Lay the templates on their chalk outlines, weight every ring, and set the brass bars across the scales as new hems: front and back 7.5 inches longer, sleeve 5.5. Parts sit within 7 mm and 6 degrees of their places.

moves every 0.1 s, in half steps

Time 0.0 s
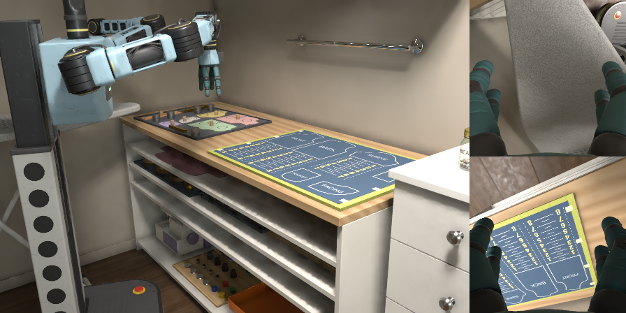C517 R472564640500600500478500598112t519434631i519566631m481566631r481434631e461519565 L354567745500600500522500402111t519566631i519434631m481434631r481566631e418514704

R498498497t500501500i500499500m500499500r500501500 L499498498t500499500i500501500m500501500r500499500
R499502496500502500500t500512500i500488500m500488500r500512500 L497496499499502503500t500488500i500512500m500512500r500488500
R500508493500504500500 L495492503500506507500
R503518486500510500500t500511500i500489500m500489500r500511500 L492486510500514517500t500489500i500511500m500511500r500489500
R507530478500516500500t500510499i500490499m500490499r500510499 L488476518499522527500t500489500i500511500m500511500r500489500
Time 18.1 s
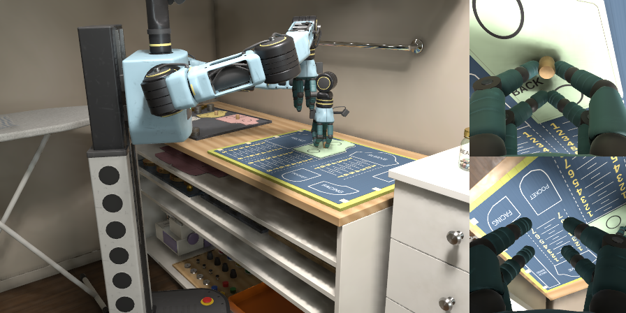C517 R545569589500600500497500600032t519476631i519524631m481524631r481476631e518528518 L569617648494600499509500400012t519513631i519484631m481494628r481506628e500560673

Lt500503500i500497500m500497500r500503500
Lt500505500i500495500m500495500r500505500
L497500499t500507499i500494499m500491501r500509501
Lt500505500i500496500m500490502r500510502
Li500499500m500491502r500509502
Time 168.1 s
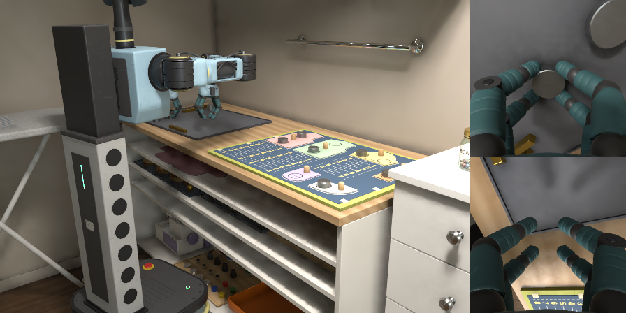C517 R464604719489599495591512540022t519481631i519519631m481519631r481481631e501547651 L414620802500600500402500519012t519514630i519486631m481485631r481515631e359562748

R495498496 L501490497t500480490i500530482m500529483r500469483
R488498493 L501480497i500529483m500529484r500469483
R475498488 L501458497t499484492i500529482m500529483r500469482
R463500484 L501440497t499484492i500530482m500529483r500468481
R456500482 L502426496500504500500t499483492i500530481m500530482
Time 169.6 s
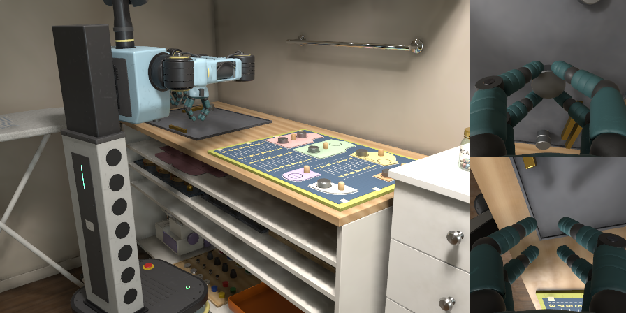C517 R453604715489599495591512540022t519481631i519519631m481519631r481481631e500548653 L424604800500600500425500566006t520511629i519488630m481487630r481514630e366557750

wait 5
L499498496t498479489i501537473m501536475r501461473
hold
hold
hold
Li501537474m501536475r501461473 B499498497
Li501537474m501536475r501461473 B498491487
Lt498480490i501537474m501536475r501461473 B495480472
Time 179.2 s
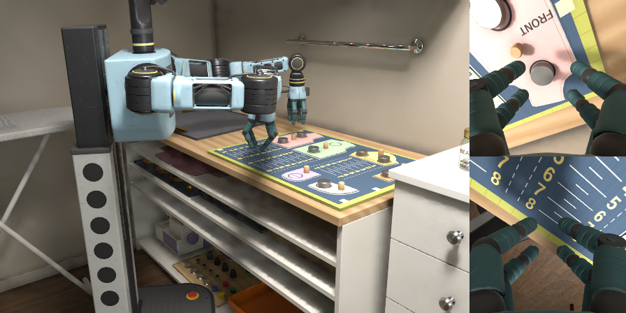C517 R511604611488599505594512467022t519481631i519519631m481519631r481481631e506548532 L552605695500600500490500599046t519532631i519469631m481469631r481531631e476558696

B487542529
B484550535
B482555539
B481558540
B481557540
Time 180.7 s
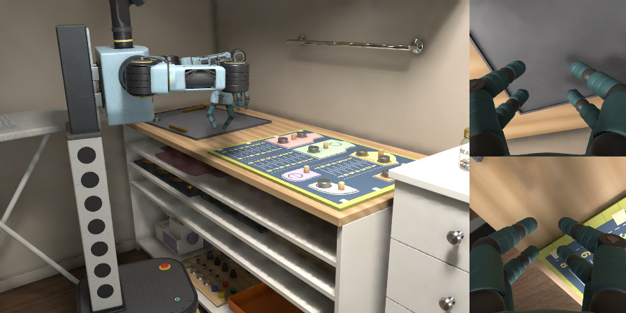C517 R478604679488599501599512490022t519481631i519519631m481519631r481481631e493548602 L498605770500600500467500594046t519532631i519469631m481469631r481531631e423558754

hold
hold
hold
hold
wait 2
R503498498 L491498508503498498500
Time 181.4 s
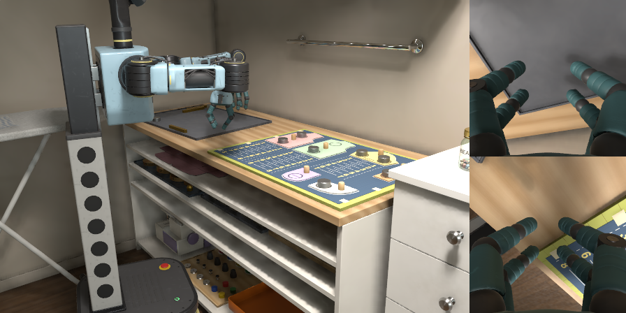C517 R478604679488599501599512490022t519481631i519519631m481519631r481481631e493548602 L498605770500600500467501594046t519532631i519469631m481469631r481531631e423558754

R512498497 L483496524505494497500
R525498497 L466496553509488492500
R536500500 L451494577513482487500
R545500498 L436494602516476481500
R549498498 L429492612520474479500
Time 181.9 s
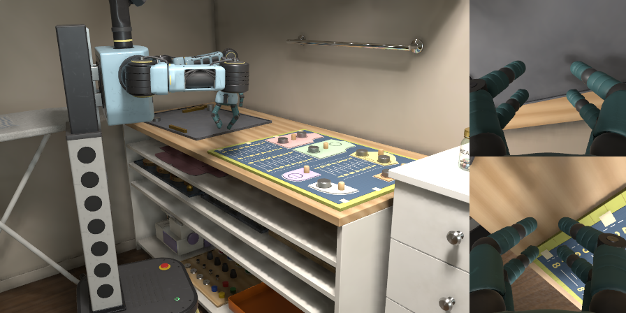C517 R484604679488599501599512490022t519481631i519519631m481519631r481481631e493548602 L490605783507599507458497591046t519532631i519469631m481469631r481531631e413558759

R549498498 L426492618520474479500
R546498500 L426492618519474478500
R536500500 L426492618517474476500
R523500499 L426492618517474476500
R512498497 L426492618516474474500
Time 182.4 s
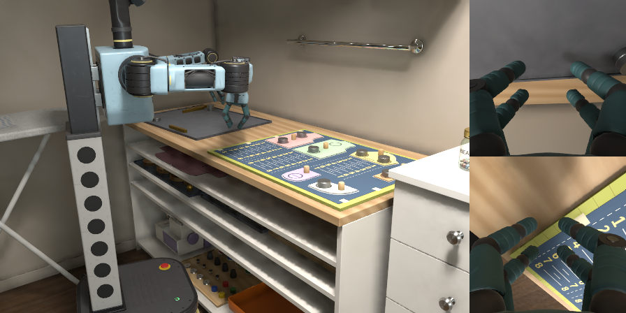C517 R493604679488599501599512490022t519481631i519519631m481519631r481481631e493549602 L475603810521595523440494580046t519532631i519469631m481469631r481531631e394556764

R505498497 L428492617516474474500
L430492611516476474500
L436494602515478475500
L449494578511482480500
L466496553508488487500
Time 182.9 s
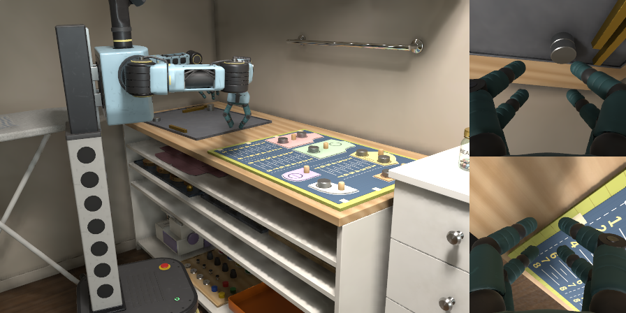C517 R494604679488599501599512490022t519481631i519519631m481519631r481481631e493549602 L461602835533587537426499567046t519532631i519469631m481469631r481531631e384553764

L482496527
hold
hold
hold
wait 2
L504516502
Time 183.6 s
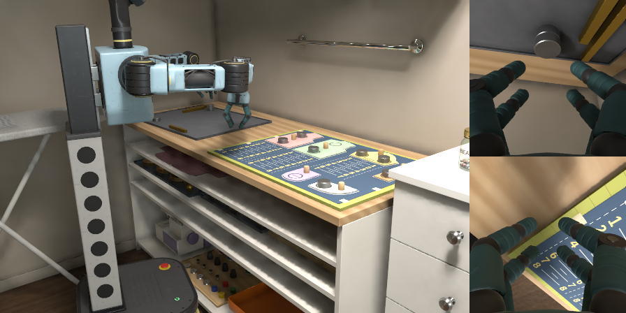C517 R494604679488599501599512490022t519481631i519519631m481519631r481481631e493549602 L459602838534585539424500565046t519532631i519469631m481469631r481531631e384553764

L510536508e529512500
L517552515
L521554520
L515544514
L506530505
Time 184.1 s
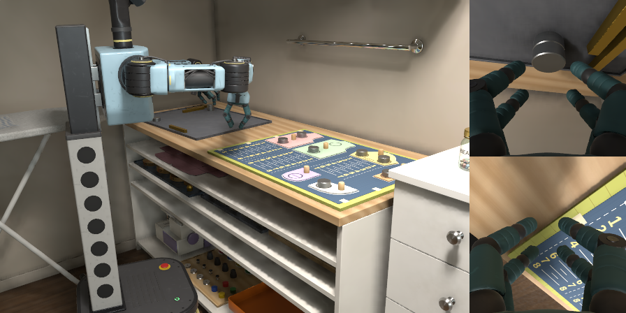C517 R494604679488599501599512490022t519481631i519519631m481519631r481481631e493549602 L463612842534586539425500566046t519532631i519469631m481469631r481531631e392557763

L499514498
hold
hold
Lt500494500i500506500m500505500r500494500
Lt500488500i500512500m500511500r500488500
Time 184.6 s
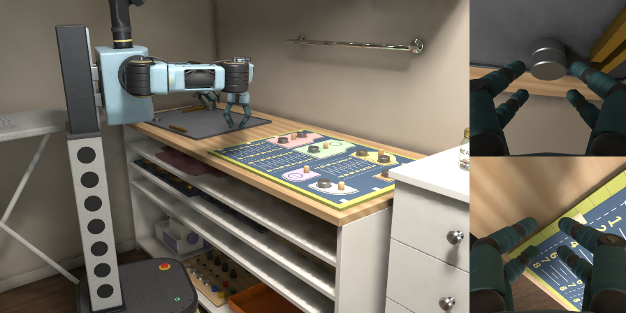C517 R494604679488599501599512490022t519481631i519519631m481519631r481481631e493549602 L463614842534585539424500565045t519531631i519469631m481470631r481530631e393558763

L501498497m500511500
Lr500493500
Lt500495498i500511497m500508498r500491497
Lt500484493i500528488m500522490r500477489
Lt500474488i500541477m500534480r500465479
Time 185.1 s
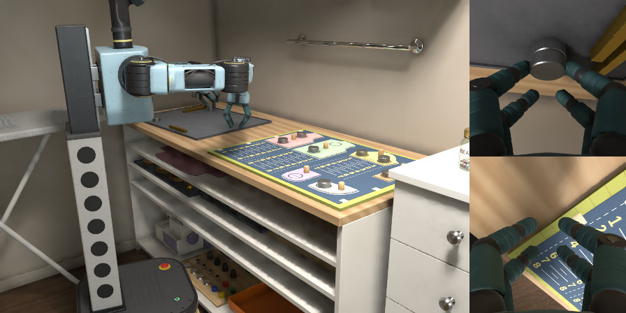C517 R494604679488599501599512490022t519481631i519519631m481519631r481481631e493549602 L463614842534585539424500565031t519523631i519476631m481485629r481514628e393558763

L498498497t500474488i500540477
Lt500470487i500543475m500523486r500478486
Lm500522486r500479487
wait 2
L498494497
L498486497
L498474497
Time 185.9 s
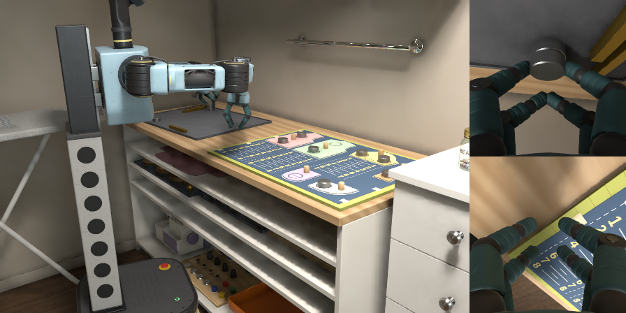C517 R494604679488599501599512490022t519481631i519519631m481519631r481481631e493549602 L463614842534585539424500565029t519522630i519477631m481494625r481504625e393558763

L499460496
L507454485
L520452469499502498500
L543464439499506498500
L561476412500508500500
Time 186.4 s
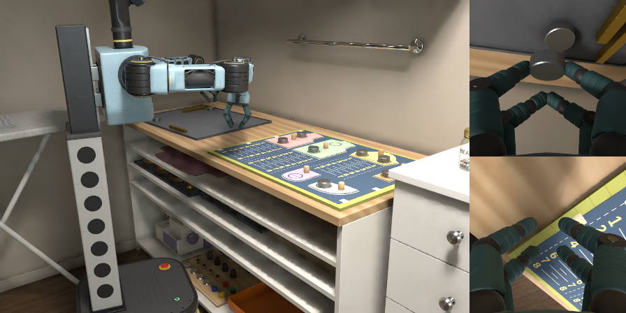C517 R494604679488599501599512490022t519481631i519519631m481519631r481481631e493549602 L466605838535585539425500566029t519522630i519477631m481494625r481504625e390555764

L580488390500510500500
L588492377500512500500
L594492372500514500500
L595492370500514500500
L595490370499512498500
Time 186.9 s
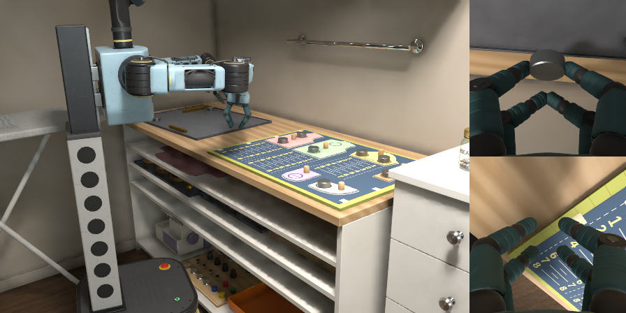C517 R494604679488599501599512490022t519481631i519519631m481519631r481481631e493549602 L483604815537585537430499572029t519522630i519477631m481494625r481504625e393557763

L595492370497512499500e558512489
L595490370499512498500e568514485
L595490370500514500500e576516480
L593492371500514500500e581518474
L593492371499514498500
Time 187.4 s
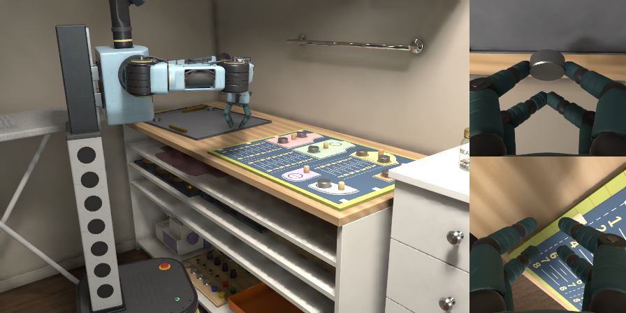C517 R494604679488599501599512490022t519481631i519519631m481519631r481481631e493548602 L506602784541585532438500579029t519522630i519477631m481494625r481504625e407560760

L589492379499512498500
L581490389499510498500
L559492413500508500500
L540494438
L519496468502504499500
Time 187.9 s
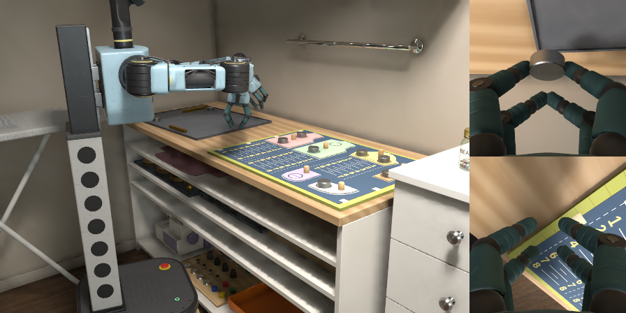C517 R494604679488599501599512490022t519481631i519519631m481519631r481481631e493548602 L523601762543585529444500583029t519522630i519477631m481494625r481504625e423562753

hold
hold
hold
hold
B500500499
B501498492
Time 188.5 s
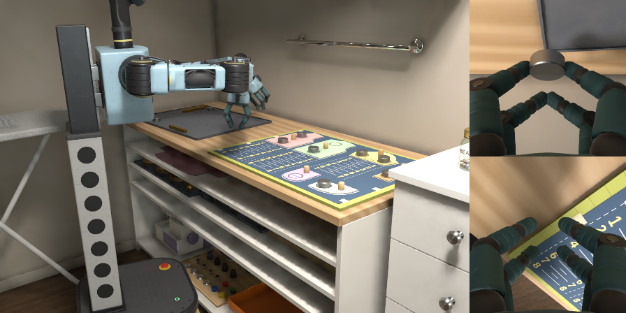C517 R494604679488599501599512490022t519481631i519519631m481519631r481481631e493548602 L524601761544585529445500583029t519522630i519477631m481494625r481504625e424563752

B503494480
B506490465
B508487451
B509484439
B510481431
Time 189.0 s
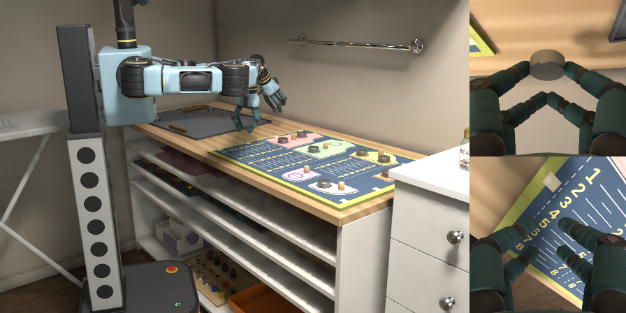C517 R504604660489599503596512476022t519481631i519519631m481519631r481481631e492548584 L545602737547585522457500590029t519522630i519477631m481494625r481504625e444563742

Lt500472488i500544474 B511479427
B511479425
B510479426
B510481431
B509483440
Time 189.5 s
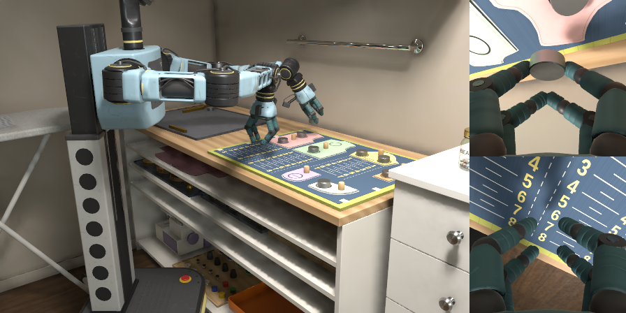C517 R514604620490599506587512452022t519481631i519519631m481519631r481481631e483548550 L574601684552585509482500598029t519522630i519477631m481494625r481504625e479563715

B507487450
B505490463
B504494477
hold
hold
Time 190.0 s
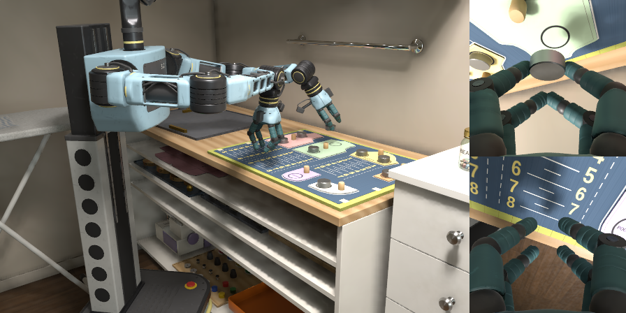C517 R516604602491599507580512442022t519481631i519519631m481519631r481481631e476548536 L583601658552585503494500600029t519522630i519477631m481494625r481504625e492563701

hold
hold
hold
hold
hold
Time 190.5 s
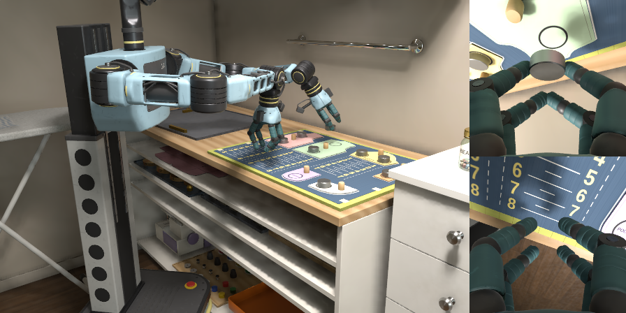C517 R516604603490599507580512442022t519481631i519519631m481519631r481481631e476548537 L583601659552585503494500600029t519522630i519477631m481494625r481504625e491563701

hold
L505524507
L513552515500498500500
L523568516
L527564508
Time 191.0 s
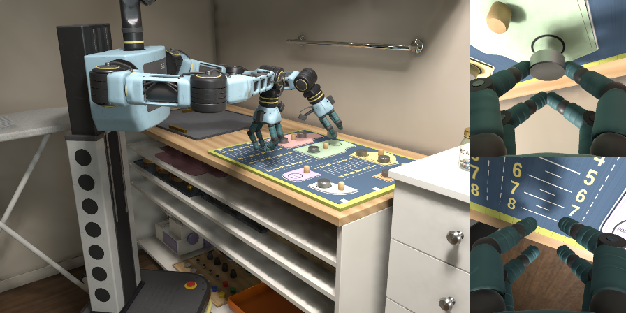C517 R516604603490599507580512442022t519481631i519519631m481519631r481481631e476548537 L586610661552585503493500600029t519522630i519477631m481494625r481504625e491565700

L520546501
L509530499t500478492i500535482m500517490r500483490
L500514500t500492498i500513496m500506497r500494497
L497506499t500501500i500499500m500499500r500501500
Lt500503500i500497500m500497500r500503500
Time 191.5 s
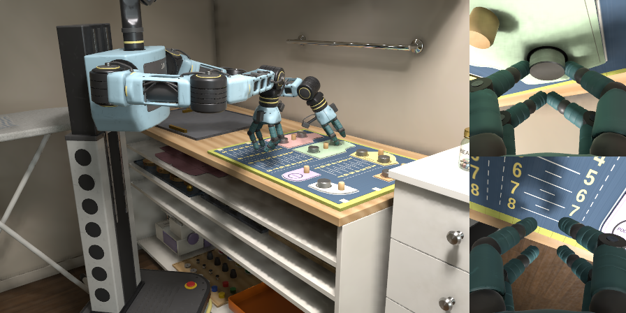C517 R516604603491599507580512442022t519481631i519519631m481519631r481481631e476548536 L588616661552585504493500600033t519524630i519475631m481493626r481506625e492567697

Lt500505500i500496500m500496500r500505500
Lt500510501i500491500m500483504r500518504
Li500493500m500481505r500520505
Lt500503500i500497500m500482504r500519504
Lt500499500m500489502r500512502
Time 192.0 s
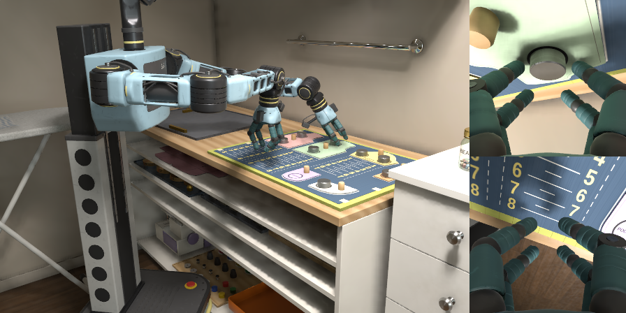C517 R516604603490599507580512442022t519481631i519519631m481519631r481481631e476548537 L588616661552585504493500600048t519533631i519468631m481474630r481526630e492567697

Lm500493501r500507501
Lr500504501
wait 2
L496492498
L496484498
L497470499
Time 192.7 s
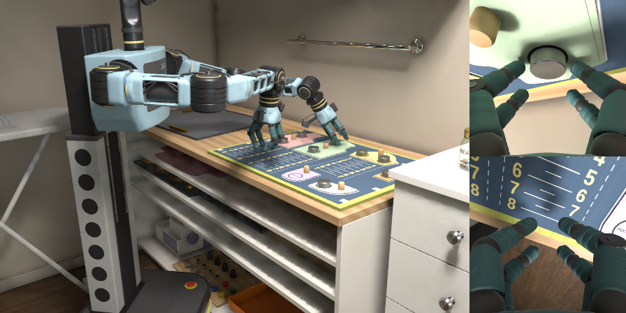C517 R516604603490599507580512442022t519481631i519519631m481519631r481481631e476548537 L588615661552585504493500600046t519531631i519468631m481469631r481531631e492567697

L499458498
L497448499
L497448499
L497462499
hold
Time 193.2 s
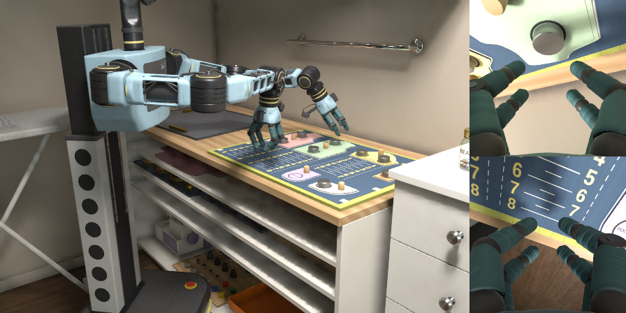C517 R516604603490599507580512442022t519481631i519519631m481519631r481481631e476548537 L588606661552585503493500600046t519531631i519468631m481469631r481531631e493564698

hold
hold
B500500501
B499502508
B496506520
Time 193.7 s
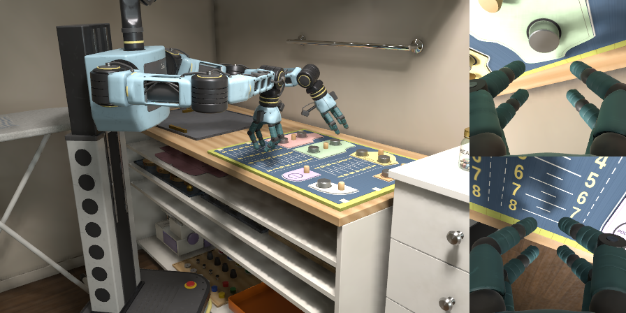C517 R516604604490599507581512443022t519481631i519519631m481519631r481481631e477548537 L587605664552585505491500600046t519531631i519468631m481469631r481531631e492564698

B494510536
B491514549
L496498505 B489517561
B488519569
B487520574
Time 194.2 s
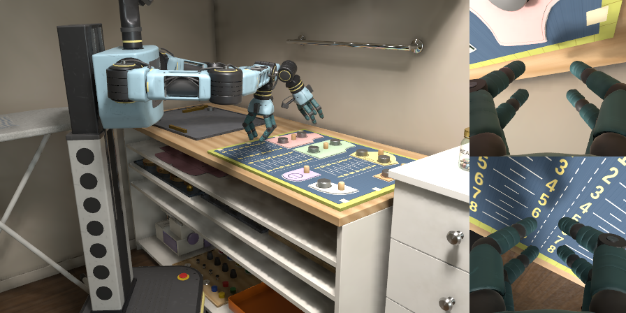C517 R512604637489599505591512461022t519481631i519519631m481519631r481481631e487548560 L569605710550585515471500596046t519531631i519468631m481469631r481531631e472563721

B486520575
B486520574
B487518570
B489516562
B491514550
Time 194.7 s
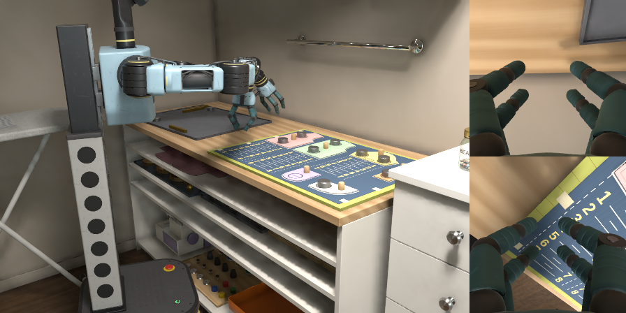C517 R497604673489599501598512485022t519481631i519519631m481519631r481481631e493548594 L535605758545585527448501586046t519531631i519468631m481469631r481531631e437564746

B494510537
B496506523
hold
hold
hold
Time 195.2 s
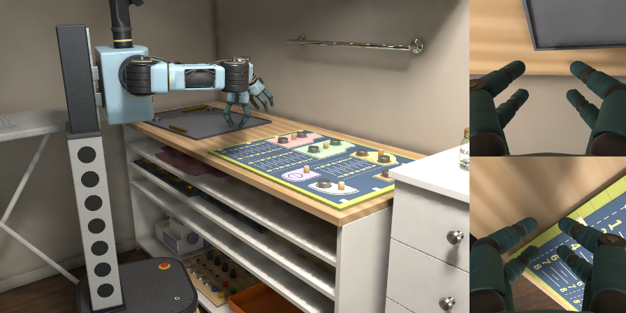C517 R494604680488599501599512490022t519481631i519519631m481519631r481481631e493548603 L526605767543585529444500583046t519531631i519468631m481469631r481531631e426563751

hold
hold
hold
hold
hold
L488498508500496500500
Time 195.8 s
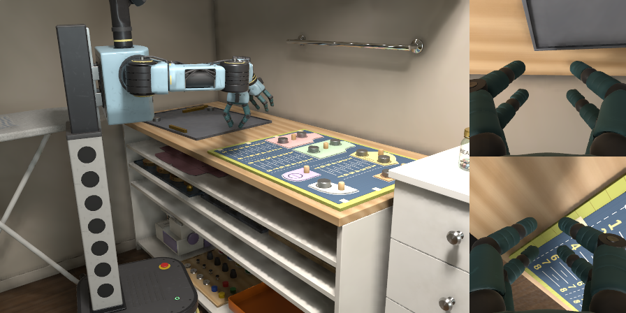C517 R493604681488599501599512490022t519481631i519519631m481519631r481481631e493548604 L526605767543585529444500583046t519531631i519468631m481469631r481531631e426564751

L474496523498492501500
L450496547498484501500
L430494567497478502500
L412494587497470502500
L402492598498466504500
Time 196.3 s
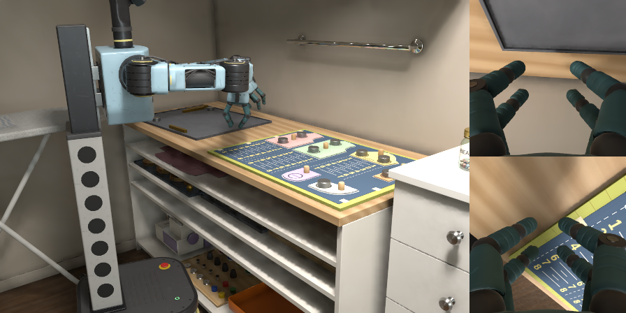C517 R493604681488599501599512490022t519481631i519519631m481519631r481481631e493548604 L515605779539586533434501575046t519531631i519468631m481469631r481531631e417563756

L396492603498464504500
L394492604498464504500
L394492604499464503500
L395492606501464502500
L395494606501464502500
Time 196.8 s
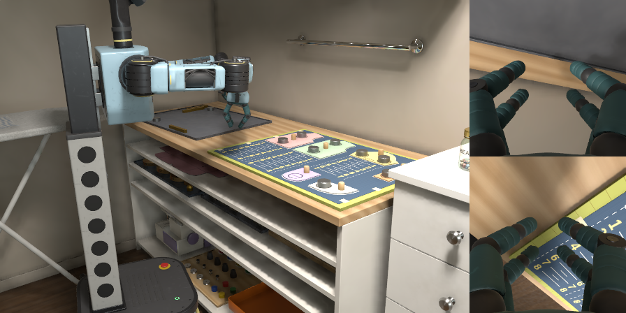C517 R493604681488599501599512490022t519481631i519519631m481519631r481481631e493548603 L493604802527587541416501554046t519531631i519468631m481469631r481531631e403560762

L396492603503464501500
L396494603503464501500
L397492602504466499500e462480509
L400494598504466499500e471480508
L408492589506470498500
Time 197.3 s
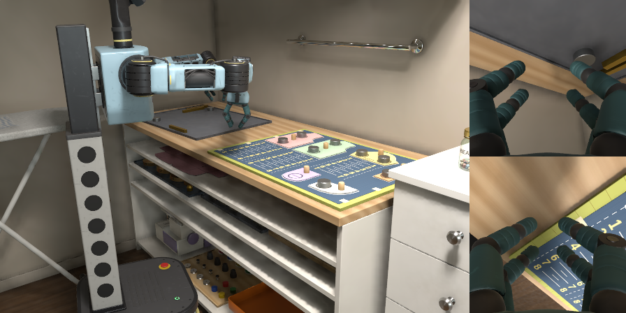C517 R493604681488599501599512490022t519481631i519519631m481519631r481481631e493548603 L470603825515586548405500530046t519531631i519468631m481469631r481531631e393556765

L430492567504476499500
L453494544504484499500
L474496523
hold
hold
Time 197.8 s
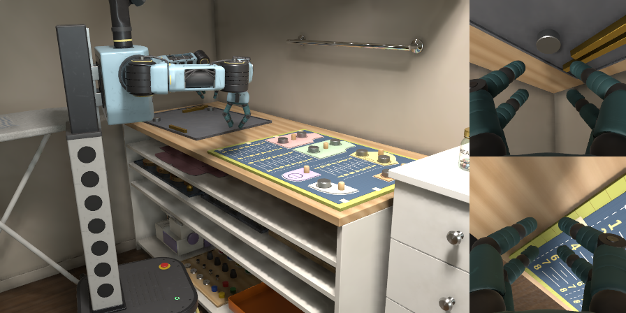C517 R493604681488599501599512490022t519481631i519519631m481519631r481481631e493548603 L460602836510585551402500519046t519531631i519468631m481469631r481531631e390555765

hold
hold
L502532511
L507562524
L507580534
L507570534
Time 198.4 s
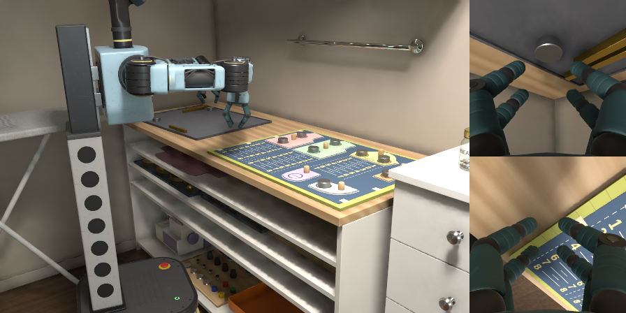C517 R493604681488599501599512490022t519481631i519519631m481519631r481481631e493548603 L461610840510585551402500519046t519531631i519468631m481469631r481531631e395558764

L503550522
L501530509
hold
hold
hold
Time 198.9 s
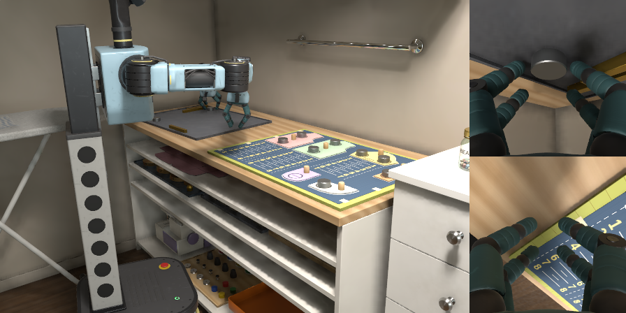C517 R493604681488599501599512490022t519481631i519519631m481519631r481481631e493548603 L461618843510585551402500519046t519531631i519468631m481469631r481531631e400561763

L498498497t500494500i500506500m500506500r500494500
Lt500488500i500512500m500512500r500488500
L498500497t500488500i500512500m500512500r500488500
Lt500498500i500502500m500502500r500498500
Lt500491496i500516494m500513495r500487495
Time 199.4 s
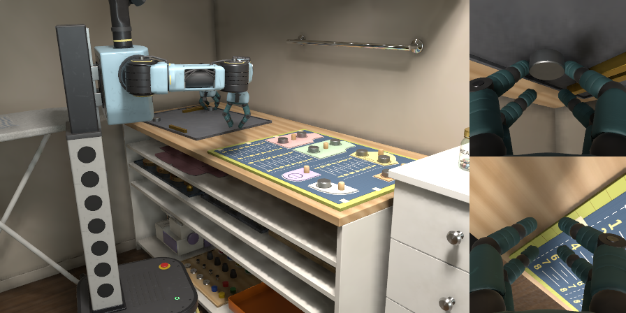C517 R493604681488599501599512490022t519481631i519519631m481519631r481481631e493548603 L461618843510585552402500519033t519524632i519474632m481478631r481521631e399561763

L501500497t500481491i500532485m500527487r500473487
Lt500473486i500541476m500536478r500464478
Lt500474488i500540478m500526484r500474484
Lt500471487i500543476m500522487r500478487
Lt500476491i500536482m500515492r500485492
Lt500482495i500528489m500507498r500493498
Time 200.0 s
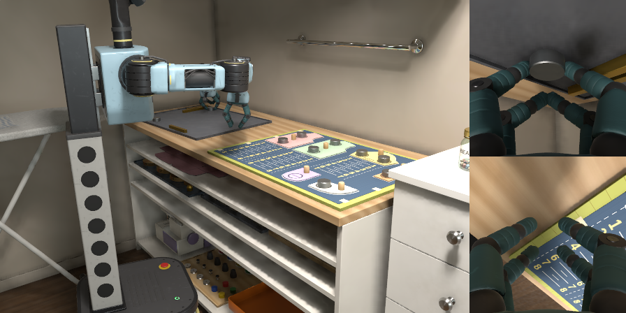C517 R493604681488599501599512490022t519481631i519519631m481519631r481481631e493548603 L461618843510585551402500519029t519522630i519476631m481495625r481505625e400561763

Lt500486497i500522493m500502500r500498500
hold
R493498497 L498492497
R487500495 L499482498
R476500490 L499464498t500487496i500521493m500501499r500499499
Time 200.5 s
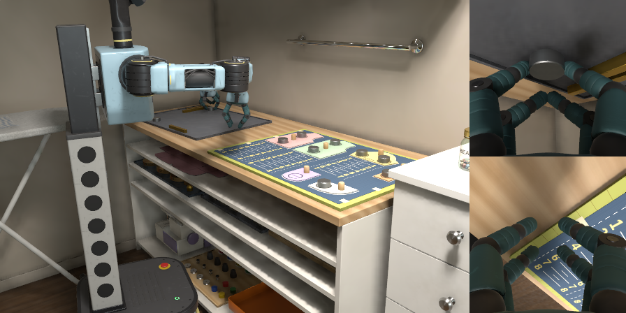C517 R493604681488599501599512490022t519481631i519519631m481519631r481481631e493548603 L461618843510585551402500519030t519522631i519476631m481493626r481506626e399561763

R465500485 L499446496
R456498482 L508434483500502500500t500488496i500521493
R452498479 L519434470498506501500t500485495i500525491m500505498r500495498
R453498481 L540450446496516501500t500482494i500529488m500509496r500491496
R457500483 L560472421496524501500t500480492i500533485m500513493r500488493
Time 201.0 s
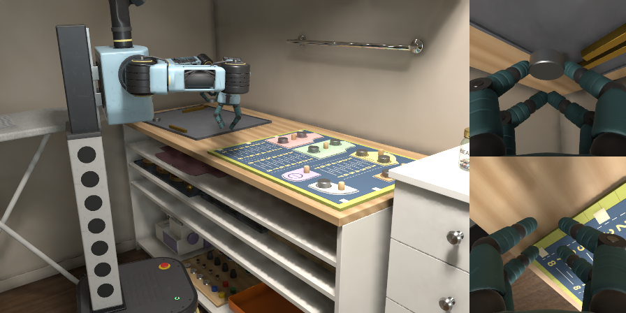C517 R484604677489599501599511490022t519481631i519519631m481519631r481481631e494549600 L465606839512586550403500523030t519522631i519476631m481494626r481506626e397558764

R467500487 L576486399496530501500t500477491i500536483m500515492r500485492
R476500490 L586492388497534502500t500476490i500538481m500517490r500483490
R485498493 L591492382497536502500t500475489i500540479m500518489r500482489
L595492380496536501500m500517489e532506493
L595492380497536499500t500476490i500539480e538506491
